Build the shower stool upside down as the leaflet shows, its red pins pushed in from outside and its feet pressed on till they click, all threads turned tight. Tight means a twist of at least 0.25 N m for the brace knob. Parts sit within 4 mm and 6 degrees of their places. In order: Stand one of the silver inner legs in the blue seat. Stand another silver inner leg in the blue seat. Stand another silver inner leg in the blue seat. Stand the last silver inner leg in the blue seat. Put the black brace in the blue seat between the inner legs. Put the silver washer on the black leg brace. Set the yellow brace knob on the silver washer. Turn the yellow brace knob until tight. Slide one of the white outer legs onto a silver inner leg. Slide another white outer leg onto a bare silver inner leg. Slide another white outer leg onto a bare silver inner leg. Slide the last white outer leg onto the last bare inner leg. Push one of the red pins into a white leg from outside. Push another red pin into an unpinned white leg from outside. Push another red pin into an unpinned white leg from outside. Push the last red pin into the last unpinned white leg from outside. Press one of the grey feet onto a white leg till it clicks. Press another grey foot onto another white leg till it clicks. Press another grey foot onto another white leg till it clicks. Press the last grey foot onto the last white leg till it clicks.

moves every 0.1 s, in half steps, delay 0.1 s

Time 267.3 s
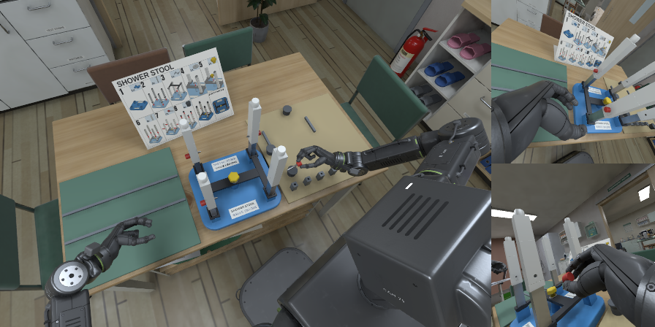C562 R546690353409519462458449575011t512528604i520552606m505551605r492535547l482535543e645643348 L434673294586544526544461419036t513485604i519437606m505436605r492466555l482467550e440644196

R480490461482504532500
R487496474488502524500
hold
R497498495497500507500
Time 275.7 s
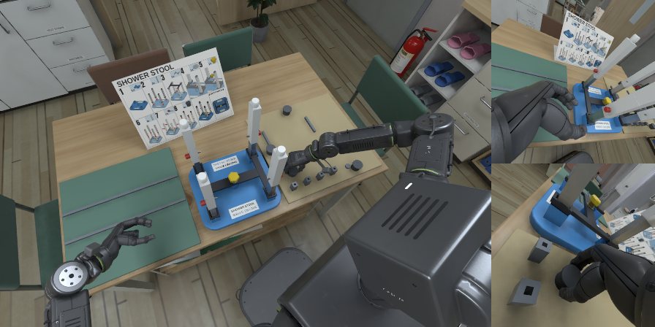C562 R548730367500600500400500498031t513515605i520559606m506558606r492534555l482533550e634648356 L434673294586543526544461419036t513485604i519437606m505436605r492466555l482467550e440644196

Rt500512498i499497499m500495498r500500498l500500499
R501494498t501516497i499496498m500493498l500500498
R501466498i499494499r500500497
R498434499t501514497i499493498m499492497l501500498
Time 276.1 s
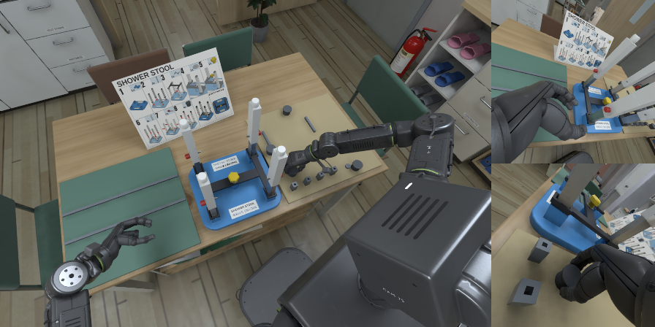C562 R548728367500600500400500498029t513517604i520559605m506558606r492534553l482533548e634647356 L434673294586544526544461419036t513485604i519437606m505436605r492466555l482467550e440644196

R486402491499500502500i499492498r499500498l501500498
R470382483497500503500t501514497m499491497r499500498
R452376477496500505500t501515496r500500498l500500498
R442376473495500506500r500500498l500500498
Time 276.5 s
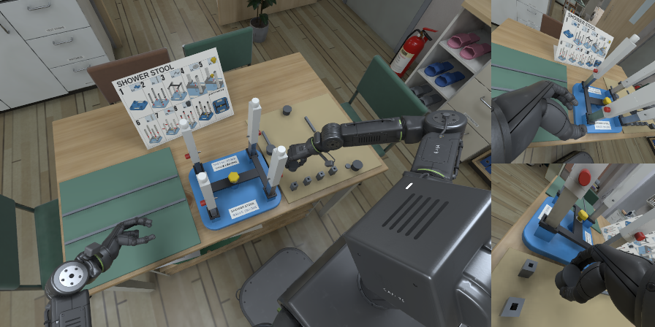C562 R545713366499600500400499498028t513517604i519559605m505557605r491534551l483533546e637643355 L434673294586543526544461419036t513485604i519437606m505436605r492466555l482467550e440644196

R433380471494498508500t501515497r500500498
R429382470494498508500e462490528
R425384472494498508500r500501498l500501499e448486535
R423386474495500506500e438488538
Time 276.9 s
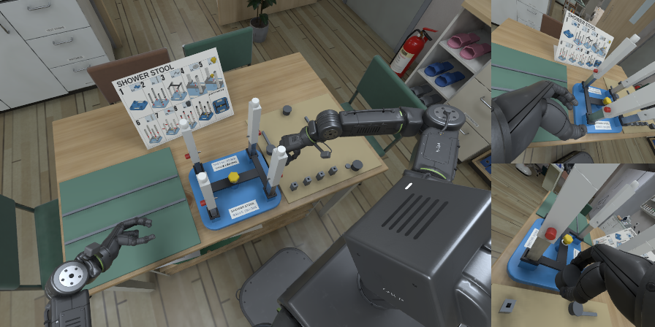C562 R533692361495600497400495498028t513517604i519559605m505557605r492534549l482533544e633641358 L434673294586543526544461419036t513485604i519437606m505436605r492466555l482467550e440644196

R419386476495500506500e429490540
R418388477497502507500e424484539
R415390480497502507500t500515497r500501499l500501499
R413390483497504507500
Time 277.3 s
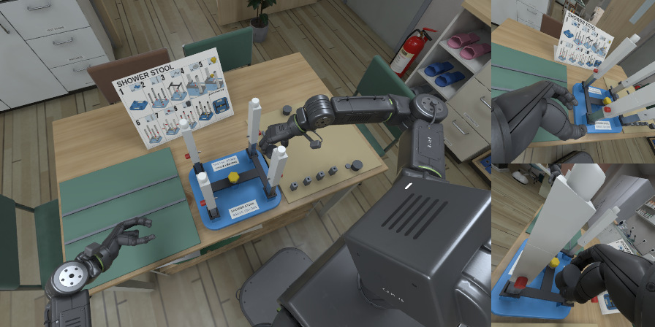C562 R517670357491599494400491498028t513517604i519559605m505557605r492535548l482535544e618637366 L434673294586544526544461419036t513485604i519437606m505436605r492466555l482467550e440645196

R410392487498504506500
R405396490499504504500
R401400495500506503500
R399404498500506503500
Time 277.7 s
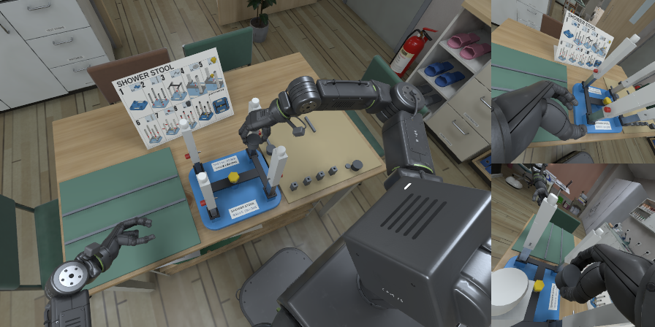C562 R500652355489599493401489501028t513517604i519559605m505557605r492536547l482535543e599632371 L434673294586544526544461419036t513485604i519437606m505436605r492466555l482467550e440644196

R393410501502508501500
R388418507504508498500e375442489
R381428514505510497500
R377442518506512492500e373434463
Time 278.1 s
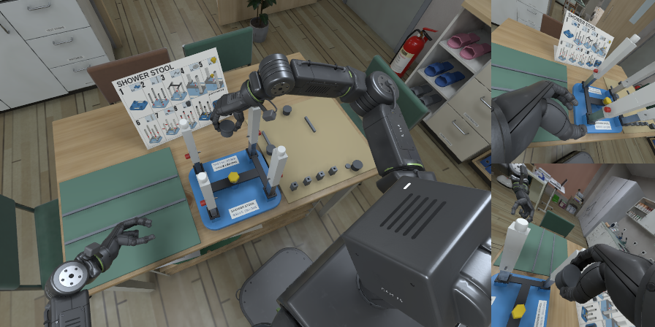C562 R481637356490599494401490505028t513517604i519559605m505557605r492536547l482535543e578622370 L434673294586544526544461419036t513485604i519437606m505436605r492466555l482467550e440644196

R375460524508512491500e368436450
R382478528510512488500e371448439
R405498526509510489500e392470443
R434512521508508491500
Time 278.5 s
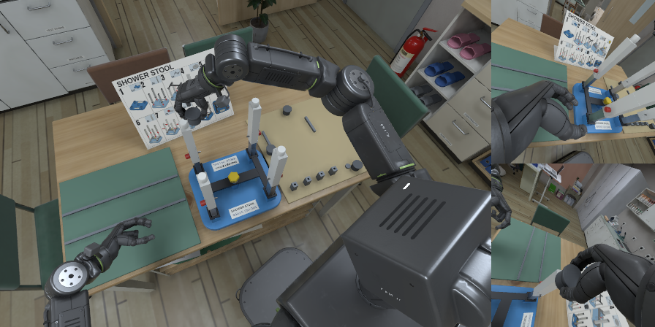C562 R460632360498600498401498511028t513517604i519559605m505557605r492536547l482535543e556613361 L434673294586543526544461419036t513485604i519437606m505436605r492466555l482467550e440644196

R465516515505506497500
R487512510
hold
R503502503
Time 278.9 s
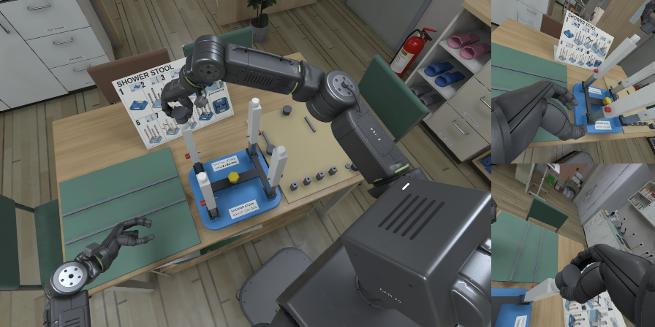C562 R455634362500600500401500514028t513517604i519559605m505557605r492536547l482535543e550613357 L434673294586543526544461419036t513485604i519437606m505436605r492466555l482467550e440644196

hold
hold
hold
hold
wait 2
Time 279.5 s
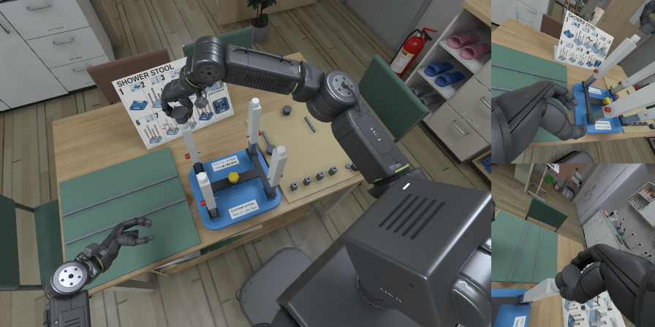C562 R455635362500600501401499514028t513517604i519559605m505557605r492536547l482535543e550613358 L434673294586543526544461419036t513485604i519437606m505436605r492466555l482467550e440644196

R506498499
hold
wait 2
R504512501502500501500t500519495i499490498m500490497
R503526503504500501500t502531489i499484495m500485494
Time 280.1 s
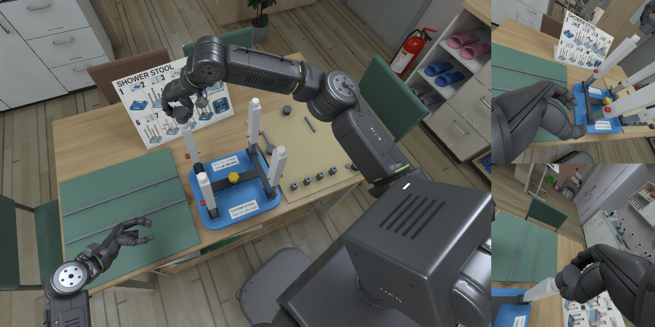C562 R455635362499600501401499514028t512517604i519558605m505557605r492536547l482535543e551613358 L434673294586543526544461419036t513485604i519437606m505436605r492466555l482467550e440644196

R503536503t503538484i498480493m500481491
R504536501
R504532501t505538484i497480493m499480491
R504530501t505531489i497483495m498483493r499501499
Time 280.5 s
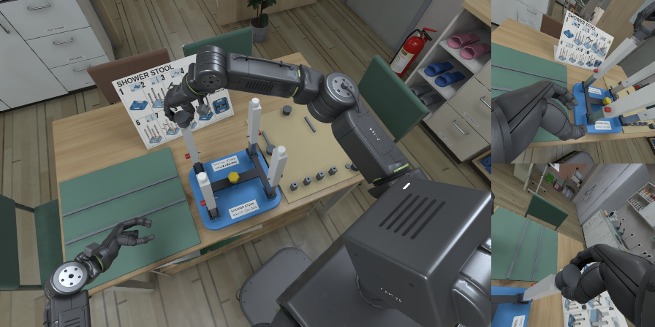C562 R455641363499600502401499514026t511519604i521558605m507557605r492536547l482535543e552616359 L434673294586543526544461419036t513485604i519437606m505436605r492466555l482467550e440644196

R503528500t504528491i498485496m498485494
R504528498t505528490i497485495
R504526498t505532488i497482494m500483493
R502522501t506535485i497480493m500482492
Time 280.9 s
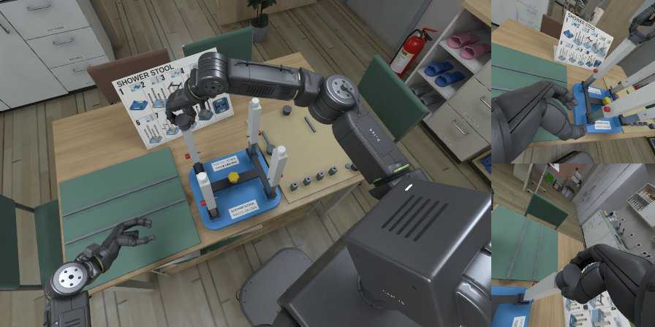C562 R455643362498600503401498514026t510519604i520558605m505557605r491536546l482535543e552618360 L434673294586544526544461419036t513485604i519437606m505436605r492466555l482467550e440644196

R502506501t506537484m500480491
R502492501
R503486500
R504484498
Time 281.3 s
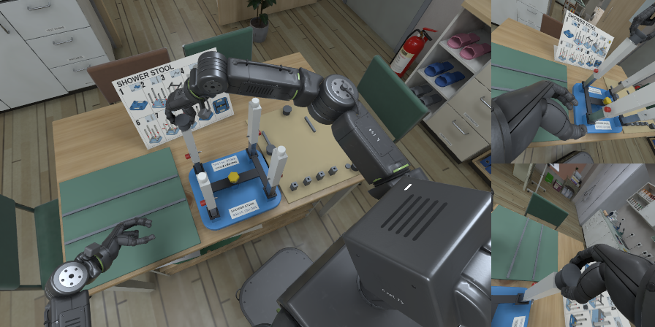C562 R455643363499600503401498514026t511518604i521558605m508557605r491536546l482535543e552618360 L434673294586543526544461419036t513485604i519437606m505436605r492466555l482467550e440645196

R507484498
hold
hold
hold
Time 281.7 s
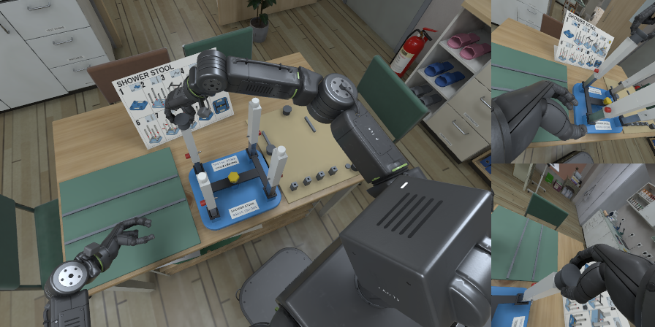C562 R455642363498600503401498514026t511518604i521558605m508557606r491536546l482535543e552617360 L434673294586543526544461419036t513485604i519437606m505436605r492466555l482467550e440644196

R504496498t504530489i497485495m497484493
R504500498t501511498i499495499m498494498
Rt500499500i500501500m500501500
Rt500499500i500501500m501501500
Rt500499500i500502500m501501500
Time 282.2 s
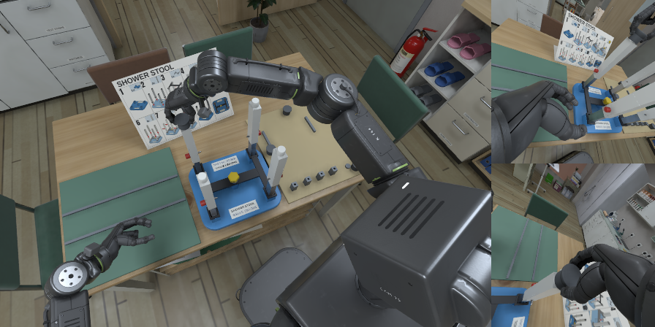C562 R455642363498600503401498514030t512516604i522559605m508559606r491536546l482535543e552618360 L434673294586543526544461419036t513485604i519437606m505436605r492466555l482467550e440644196

R503498503t500499500i500502500m501502500
Rt500496500i500505500m500506500r500499501l500500501
R503492500t501491499i499510500m498511499r501497503l500500502
R504472498t501490500i499512500m498512499r500499504l500499503
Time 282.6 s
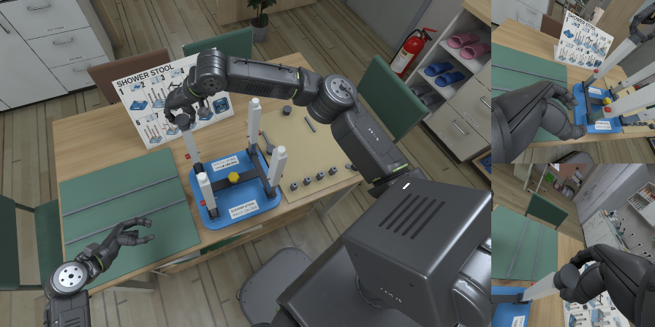C562 R455642363499600503401499514037t511513604i522563605m509563606r491536547l481535543e551617360 L434673294586543526544461419036t513485604i519437606m505436605r492466555l482467550e440644196

R510450498t501500500i499501500m497501500r500499503l501498505e498472490
R537438499502504501500t500499500i499502500m498502500r500500505l500499503e523460503
R570442500503508500500m499501500l500500502e559450517
R605470500503510500500t500498500r500500504l500500501e596464534
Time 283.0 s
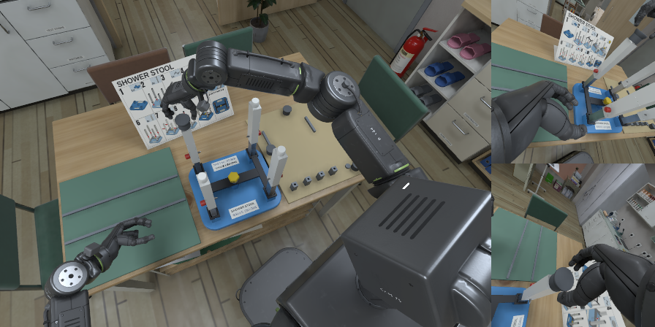C562 R458634363499600503401499515049t512509604i520570606m506570605r492534552l482534548e555611360 L434673294586543526544461419036t513485604i519437606m505436605r492466555l482467550e440644196

R627502503504510498500r500500502e618484542
R638526504503508497500l500500501
R640538505501508496500
R639542507498508496500
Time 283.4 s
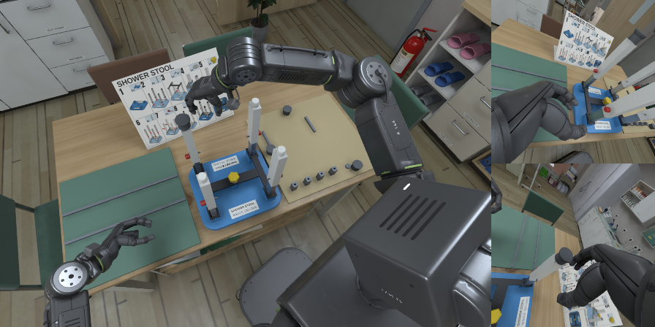C562 R475634363499600506402498520052t512507604i520571606m506572605r492534555l482534549e571609366 L434673294586543526544461419036t513485604i519437606m505436605r492466555l482467550e440644196

R639544507498508496500l501499501
R639546507497508497500
R639548510497508497500e632534496
R638550511497508497500e633532485
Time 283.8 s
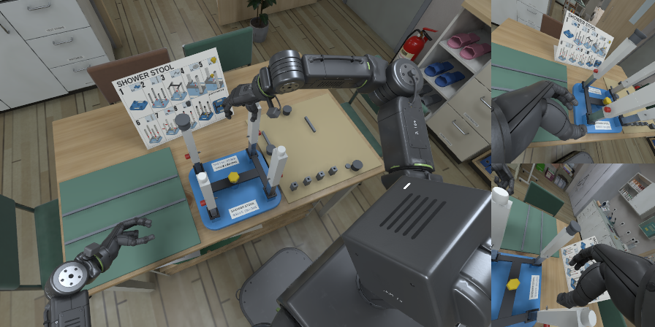C562 R501642365500600505403499525052t512507604i520571606m506572605r492534555l482533550e600616369 L434673294586543526544461419036t513485604i519437606m505436605r492466555l482467550e440644196

R635552512495506496500
R635552512495506496500
R634554513494506498500
R634554513494508498500
